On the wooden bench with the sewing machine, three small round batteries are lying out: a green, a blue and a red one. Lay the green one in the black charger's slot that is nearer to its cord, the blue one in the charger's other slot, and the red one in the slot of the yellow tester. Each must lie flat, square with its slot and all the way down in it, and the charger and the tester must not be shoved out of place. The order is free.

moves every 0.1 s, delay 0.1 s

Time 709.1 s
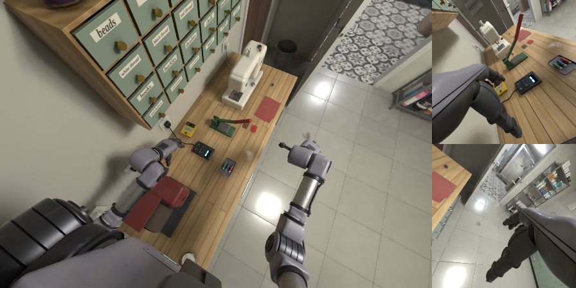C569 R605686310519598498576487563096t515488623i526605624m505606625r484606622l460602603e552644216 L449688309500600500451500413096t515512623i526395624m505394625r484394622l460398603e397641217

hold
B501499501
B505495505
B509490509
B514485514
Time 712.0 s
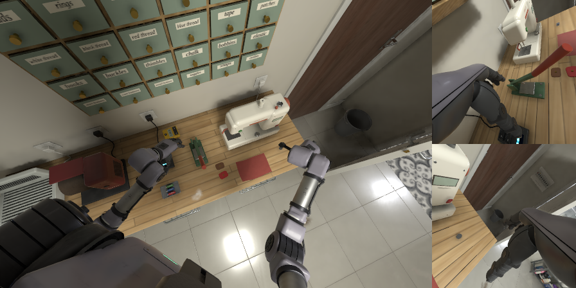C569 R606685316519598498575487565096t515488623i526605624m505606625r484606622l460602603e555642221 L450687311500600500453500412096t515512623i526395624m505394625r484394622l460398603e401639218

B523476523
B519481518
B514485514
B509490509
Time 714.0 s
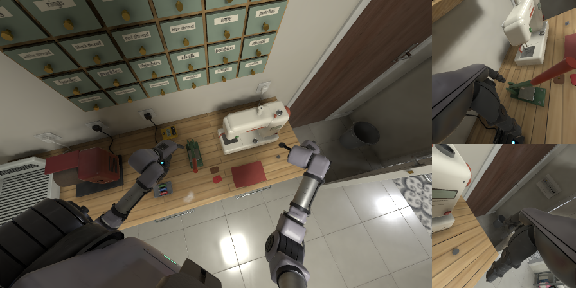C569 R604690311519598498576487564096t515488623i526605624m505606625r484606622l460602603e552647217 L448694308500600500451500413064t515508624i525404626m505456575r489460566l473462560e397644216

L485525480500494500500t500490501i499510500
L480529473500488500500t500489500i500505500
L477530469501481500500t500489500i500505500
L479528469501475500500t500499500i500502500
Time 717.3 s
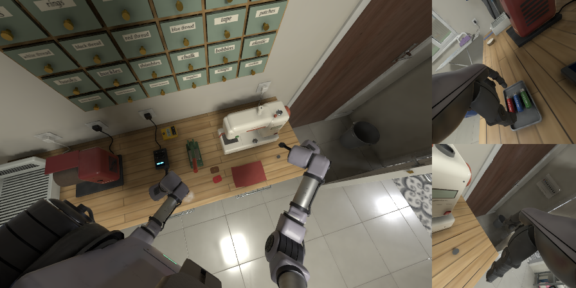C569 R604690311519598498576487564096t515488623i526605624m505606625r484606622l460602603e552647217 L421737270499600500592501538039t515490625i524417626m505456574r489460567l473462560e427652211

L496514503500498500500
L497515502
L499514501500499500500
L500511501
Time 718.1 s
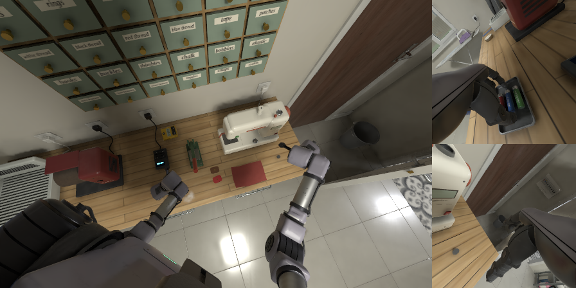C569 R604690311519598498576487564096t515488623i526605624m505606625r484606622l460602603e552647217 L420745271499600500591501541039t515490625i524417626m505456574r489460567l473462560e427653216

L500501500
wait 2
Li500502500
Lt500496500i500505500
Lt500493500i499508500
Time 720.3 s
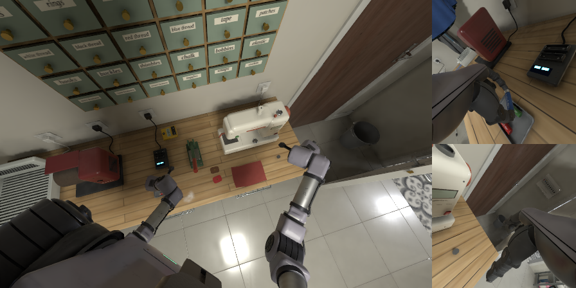C569 R604690311519598498576487564096t515488623i526605624m505606625r484606622l460602603e552647217 L418733283499600500595501468029t515485624i523426626m505456564r488459557l473462553e418648205

L496495520501536500500
L496495520501536500500
L496496521500536499500r500499499l500499499
L495497521500536499500
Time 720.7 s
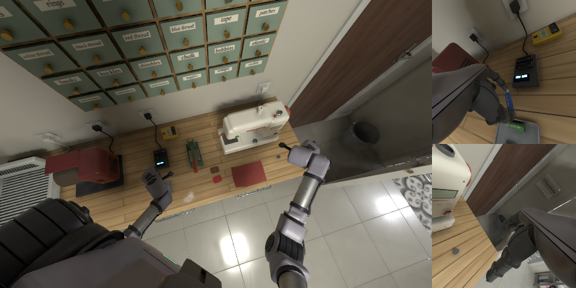C569 R604690311519598498576487564096t515488623i526605624m505606625r484606622l460602603e552647217 L416730291499600501565501424029t515484624i523425626m505455563r488458556l472461551e406644205

L496497521501535499500
L496497520501535499500
L496497520500536499500
L496498520500535500500
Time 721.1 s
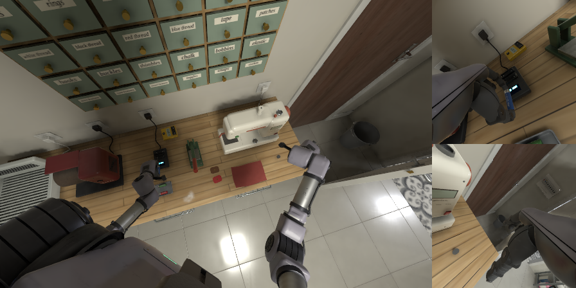C569 R604690311519598498576487564096t515488623i526605624m505606625r484606622l460602603e552647217 L414729300500600501519501402029t515484624i523425626m505455563r488457555l472460551e392640211

L497498519500532500500
L498499518500530499500
L498499517500528499500
L497499515500525500500
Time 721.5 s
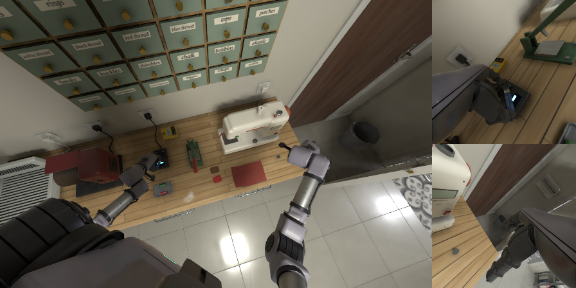C569 R604690311519598498576487564096t515488623i526605624m505606625r484606622l460602603e552647217 L413729308501600501472501404029t515484624i523425626m505455563r488457555l472460551e384637221

L498499514500525500500
L498499514500525500500
L498500514500525500500
L499501513499525500500
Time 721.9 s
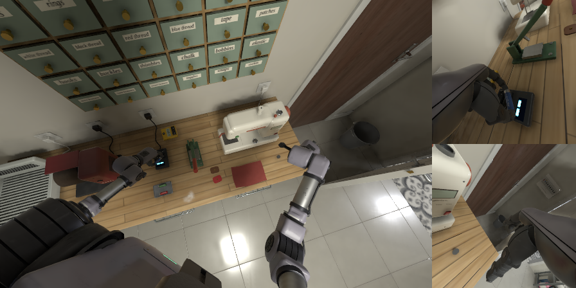C569 R604690311519598498576487564096t515488623i526605624m505606625r484606622l460602603e552647217 L412729314501600501440501420029t515484624i523425626m505455563r488457555l472460551e377633234

L499500513499524500500
L499500512499523500500
L499501510499520500500
L500502509499517499500
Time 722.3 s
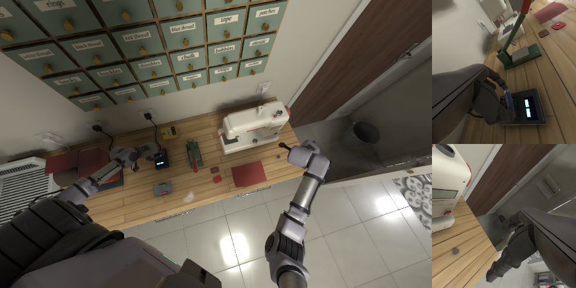C569 R604690311519598498576487564096t515488623i526605624m505606625r484606622l460602603e552647217 L412729319501600501416501446029t515484624i523425626m505455563r488457555l472460551e376631247

L500502506500512499500
L500501504500507500500
L499501501499504500500
L499501501499502500500
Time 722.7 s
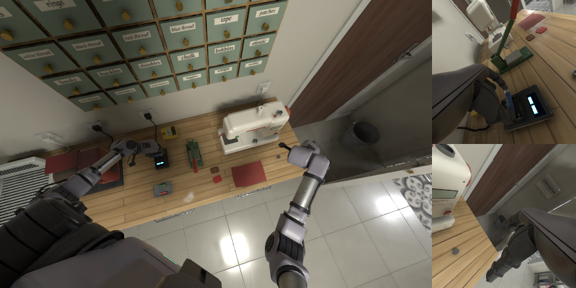C569 R604690311519598498576487564096t515488623i526605624m505606625r484606622l460602603e552647217 L412729322501600501409502459029t515484624i523425626m505455563r488457555l472460551e378632251

L499501501
L500501500500501500500
hold
hold
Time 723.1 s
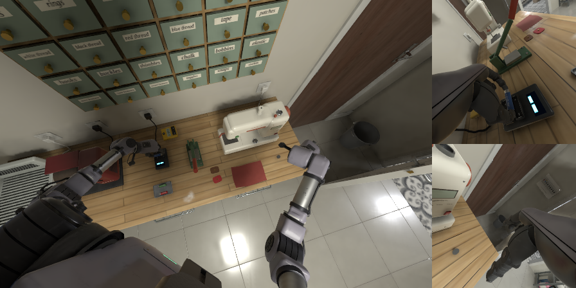C569 R604690311519598498576487564096t515488623i526605624m505606625r484606622l460602603e552647217 L412730322502600500408502461029t515484624i523425626m505455563r488457555l472460551e378632252

hold
L500502501
L500506501500499500500
L500511500
L500514500
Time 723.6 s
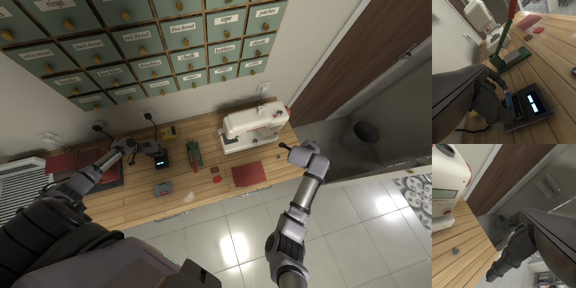C569 R604690311519598498576487564096t515488623i526605624m505606625r484606622l460602603e552647217 L412732323502600500408502461029t515484624i523425626m505455563r488457555l472460551e380634253

L500515500
L500514501500499501500
L500510500
L500506500
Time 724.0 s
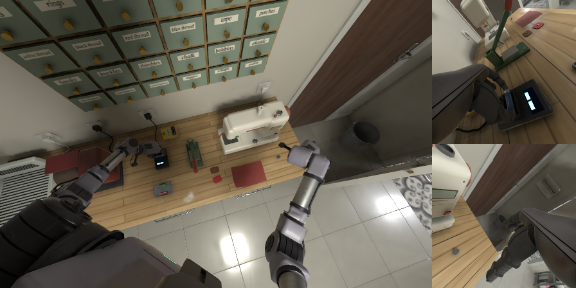C569 R604690311519598498576487564096t515488623i526605624m505606625r484606622l460602603e552647217 L412738323501600500409501460029t515484624i523425626m505455563r488457555l472460551e385638254

L500504500
L500503500
L500501500
hold
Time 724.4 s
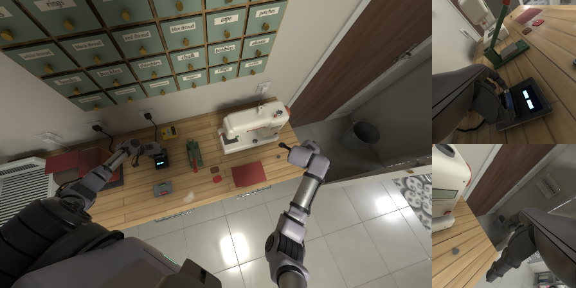C569 R604690311519598498576487564096t515488623i526605624m505606625r484606622l460602603e552647217 L412739322501600500409501460029t515484624i523425626m505455563r488457555l472460551e386638254

hold
Lt501494500i500507499
Lt500498500i500502500
Lt500501500i500499500
hold
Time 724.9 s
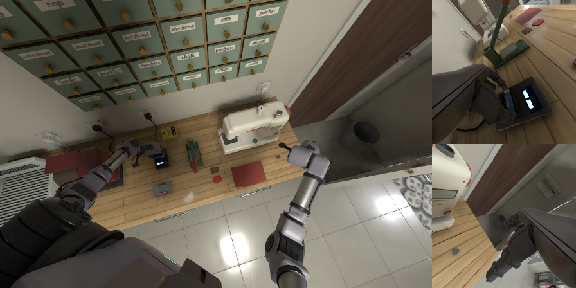C569 R604690311519598498576487564096t515488623i526605624m505606625r484606622l460602603e552647217 L412739322501600500409501460031t515486624i523424626m505455563r488457555l472460551e386638254

Lt500501500i500499500
Lt500501500i500499500
Lt500503500i500497500
Lt500505500i500493500m500501503r500501503l500501502
Lt500504500m500501506r500501505l500501504
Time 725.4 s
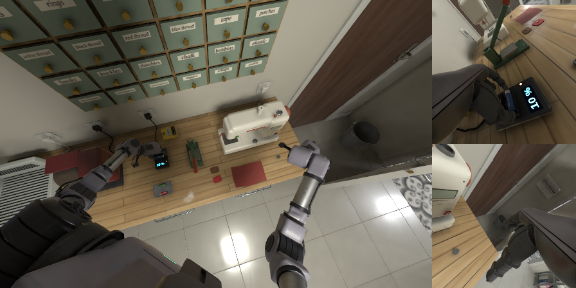C569 R604690311519598498576487564096t515488623i526605624m505606625r484606622l460602603e552647217 L412739322501600500409501460034t515488624i523422626m505455563r488457556l472460551e386638254

Lt500502500r500501506l500501505
Li500499500m500500506r500501506l500501505
Lm500500506r500501505l500501504
L500498500r500501504l500501503
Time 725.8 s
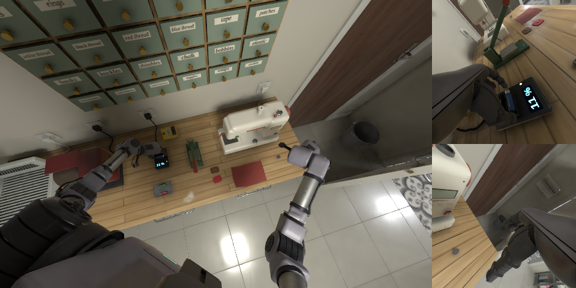C569 R604690311519598498576487564096t515488623i526605624m505606625r484606622l460602603e552647217 L412739322501600500409501460039t515491624i524417626m505456570r489459563l473462556e386638254

L500493499l500501502
L500487496m500500501
L502486485l500500501
L505487472
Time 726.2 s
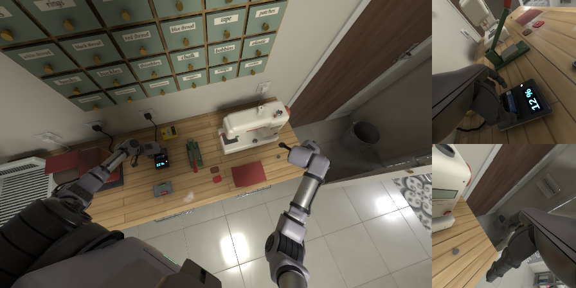C569 R604690311519598498576487564096t515488623i526605624m505606625r484606622l460602603e552647217 L412735321501600500409501460039t515491624i524417626m505456574r489460566l473463559e381635251

L508490459
L509493453
L509496450
L509498451
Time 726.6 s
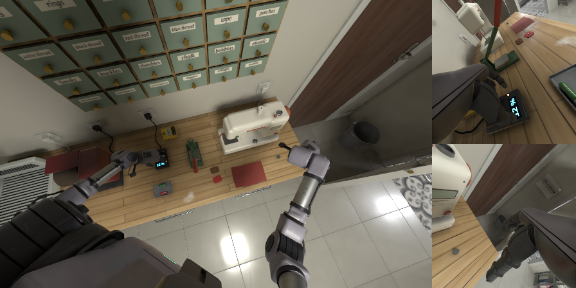C569 R604690311519598498576487564096t515488623i526605624m505606625r484606622l460602603e552647217 L415732304500600500409500460039t515491624i524417626m505456574r489460566l473462560e373629236

L509500451
L508502452
L508504456
L507505461
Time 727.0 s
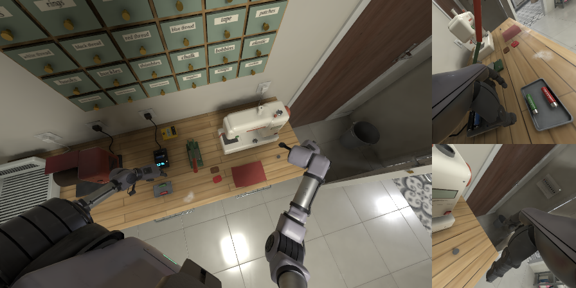C569 R604690311519598498576487564096t515488623i526605624m505606625r484606622l460602603e552647217 L418732283501600500409501460039t515491624i524417626m505456574r489460566l473462560e373626221

L506506467500501499500
L504506475
L503506484500500500500
L502506491
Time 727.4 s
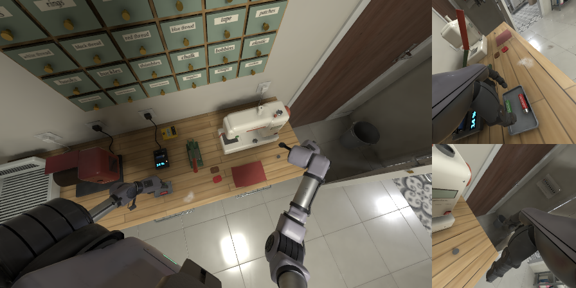C569 R604690311519598498576487564096t515488623i526605624m505606625r484606622l460602603e552647217 L421734270501600500408501460039t515491624i524417626m505456574r489460566l473462560e376626213

L501505496
L500503498
hold
hold
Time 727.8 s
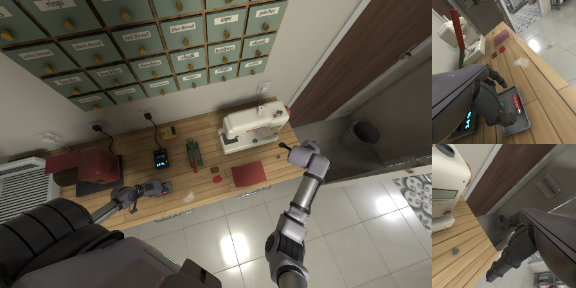C569 R604690311519598498576487564096t515488623i526605624m505606625r484606622l460602603e552647217 L421736268501600500408501460039t515491624i524417626m505456574r489460566l473462560e377627212

L500500500
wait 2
L500503500
L501506499500501500500
L502510499
L501513500
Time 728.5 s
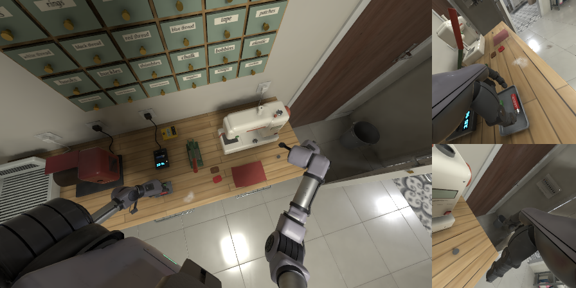C569 R604690311519598498576487564096t515488623i526605624m505606625r484606622l460602603e552647217 L421738268501600500408501461039t515491624i524417626m505456574r489460566l473462560e378629212

L500515500
L500515500
L501511500
L500506500
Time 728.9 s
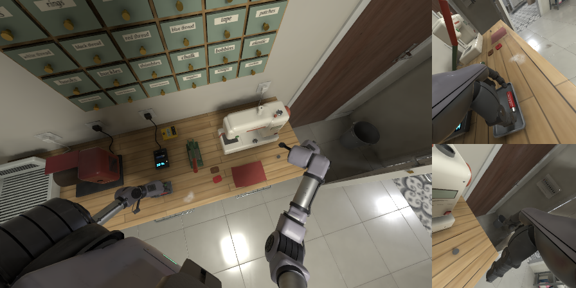C569 R604690311519598498576487564096t515488623i526605624m505606625r484606622l460602603e552647217 L422744268501600500408501461039t515491624i524417626m505456574r489460566l473462560e382633213

L499504500500501500500
hold
hold
L500500500
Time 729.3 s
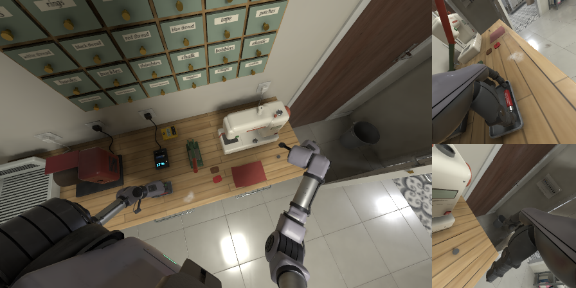C569 R604690311519598498576487564096t515488623i526605624m505606625r484606622l460602603e552647217 L422746268501600500408501462039t515491624i524417626m505456574r489460566l473462560e383633214

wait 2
Lt500498500i500503500
Lt500494500i499507500
Lt500491500i499510500
Lt500490500i499505500
Lt500498500i499505500
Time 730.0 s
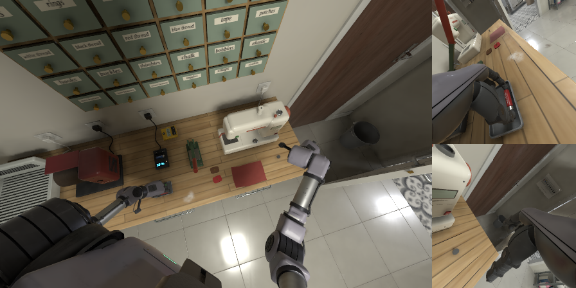C569 R604690311519598498576487564096t515488623i526605624m505606625r484606622l460602603e552647217 L422746268501600500408501462029t515484625i523424626m505456574r489460566l473462560e383633214

Li500504499
Lt501496499i499510498m500500497r500500497l500500498
Lt501493499
L500496501t501490499i499509499m500500497r500500497l500500497
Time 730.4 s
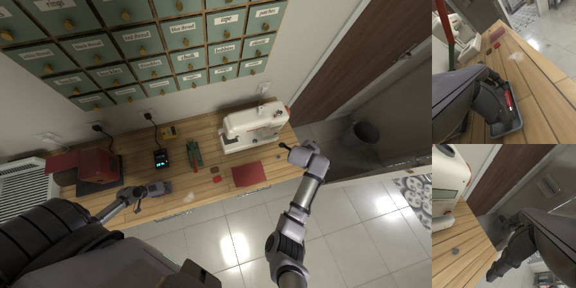C569 R604690311519598498576487564096t515488623i526605624m505606625r484606622l460602603e552647217 L422746268501600500408501462029t514486624i523426625m505456572r489460563l473462558e383633214

L500488501500499500500m500500497r500500497
L500482508500496500500m500500497l500500498
L500479520500490500500t502491499m500500497r500500497l500500498
L502479534500484500500
